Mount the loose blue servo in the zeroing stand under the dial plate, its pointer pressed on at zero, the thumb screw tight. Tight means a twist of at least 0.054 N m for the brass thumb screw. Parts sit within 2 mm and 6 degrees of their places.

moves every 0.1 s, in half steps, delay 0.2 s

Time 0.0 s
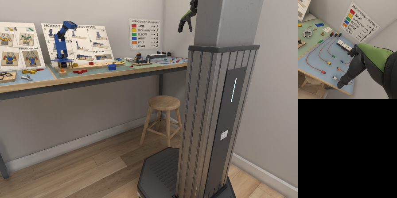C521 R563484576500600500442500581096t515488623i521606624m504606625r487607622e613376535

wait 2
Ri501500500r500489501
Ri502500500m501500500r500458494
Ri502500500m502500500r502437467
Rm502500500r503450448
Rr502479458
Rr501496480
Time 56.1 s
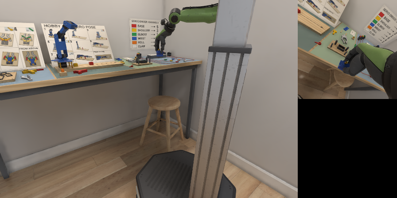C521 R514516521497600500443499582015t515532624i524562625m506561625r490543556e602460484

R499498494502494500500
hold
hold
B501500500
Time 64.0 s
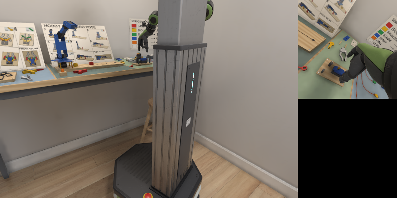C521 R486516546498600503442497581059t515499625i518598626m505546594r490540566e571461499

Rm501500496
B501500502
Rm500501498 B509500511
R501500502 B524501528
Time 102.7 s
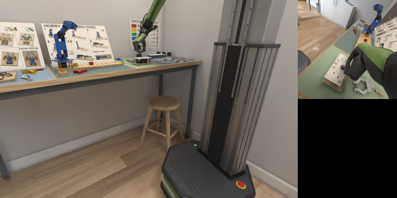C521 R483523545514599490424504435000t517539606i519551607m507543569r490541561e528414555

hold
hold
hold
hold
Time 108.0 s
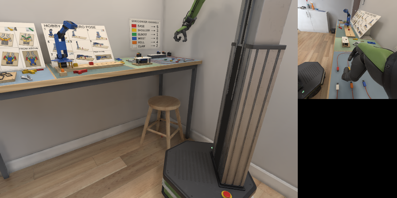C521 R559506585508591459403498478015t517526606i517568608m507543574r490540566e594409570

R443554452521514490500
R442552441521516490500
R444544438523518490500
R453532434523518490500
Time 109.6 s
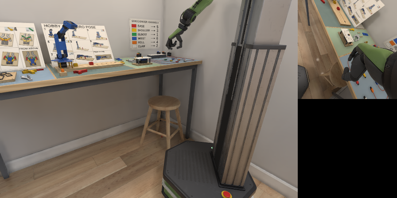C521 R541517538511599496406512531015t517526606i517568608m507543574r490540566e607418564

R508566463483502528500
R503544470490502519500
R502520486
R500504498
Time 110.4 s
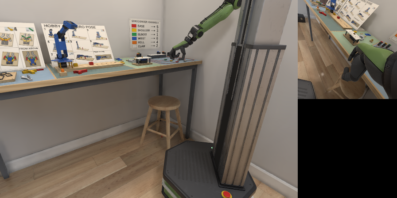C521 R543533529490598482406496533015t517526606i517568608m507543574r490540566e628442537

R536544518496530485500
R552560522494540479500
R562568519492546477500
R567568511492548477500
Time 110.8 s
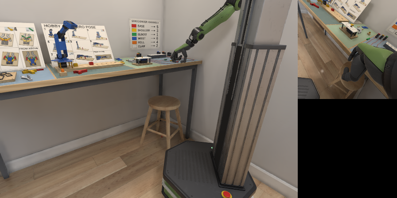C521 R548540532494598481411504546015t517526606i517568608m507543574r490540566e629443534

R562560505492542479500
R550548499494534481500
R532530499497522488500
R514514500
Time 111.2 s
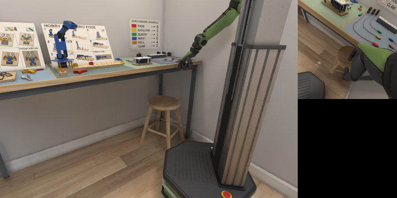C521 R562553534502597476431519570015t517526606i517568608m507543574r490540566e631449525

hold
hold
hold
B500500497
B500500488
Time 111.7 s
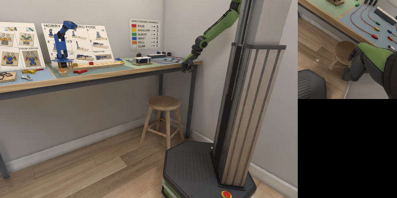C521 R565556534504597475437522574015t517526606i517568608m507543574r490540566e631451522

B500500476
B500500463
R502498500 B500500452
B500500442
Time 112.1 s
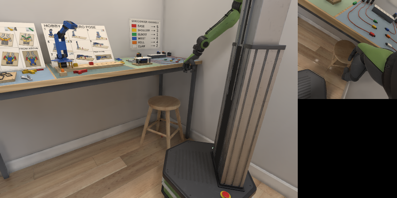C521 R569556535503597475440522577015t517526606i517568608m507543574r490540566e633451521

R502500500 B500500434
B500500427
B500500421
B500500418
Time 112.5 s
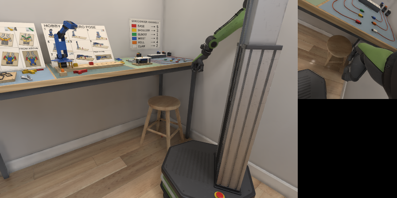C521 R585555536499597474454522586015t517526606i517568608m507543574r490540566e645451512

B500500417
B500500419
B500500421
B499500426
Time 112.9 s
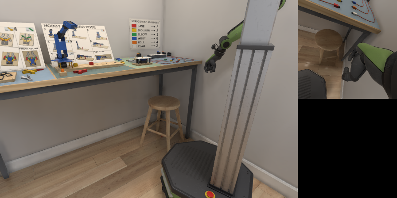C521 R606555533493597475475522594015t517526606i517568608m507543574r490540566e659451497

B499500432
B500500440
B500500450
B500500461
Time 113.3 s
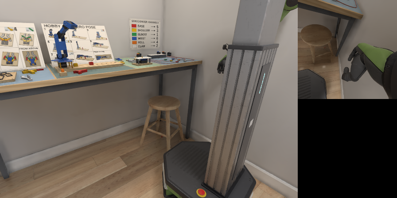C521 R624555526488597477495522597015t517526606i517568608m507543574r490540566e669451479

B500500473
B500500485
R498500501 B497500495
B491500500
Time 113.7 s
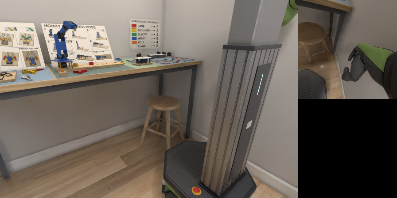C521 R633555522486597479505522597015t517526606i517568608m507543574r490540566e672451469

B481500501
R500498497 B469500500
B459500499
B450500499
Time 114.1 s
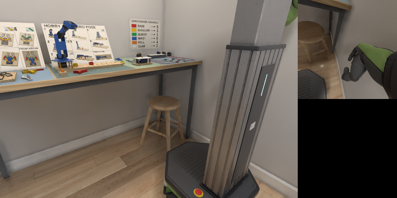C521 R635556518486597478506523597015t517526606i517568608m507543574r490540566e674451465

B443500499
B437500499
B433500499
B429500500
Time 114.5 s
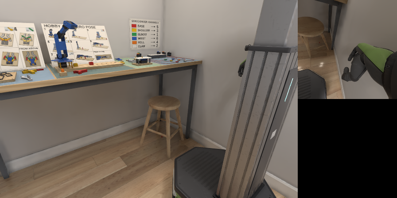C521 R648555501486597479506522597015t517526606i517568608m507543574r490540566e686451450

B427500500
B428500500
B431500500
B434500500
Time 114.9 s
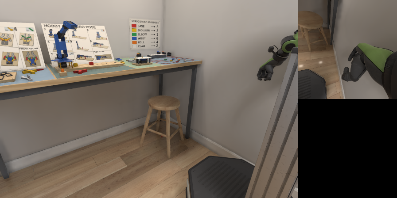C521 R666555477486597479506522597015t517526606i517568608m507543574r490540566e703451427

B440500500
B447500500
B455500500
B463500500
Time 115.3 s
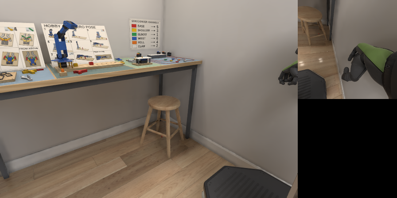C521 R681555456486597479506522597015t517526606i517568608m507543574r490540566e719451405

B474500500
B485500500
hold
hold
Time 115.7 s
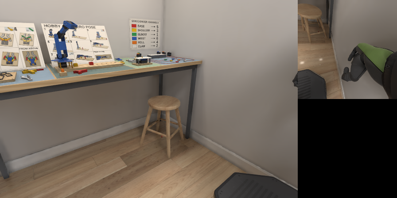C521 R690555445486597479506522597015t517526606i517568608m507543574r490540566e728451392

hold
hold
hold
hold
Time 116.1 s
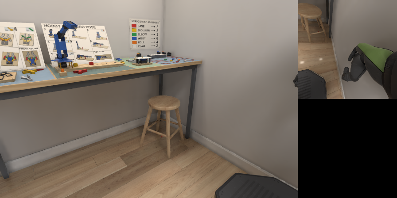C521 R689555445486597479506522597015t517526606i517568608m507543574r490540566e729451391

B500500508
B500500524
R498500501 B500500540
B500500545
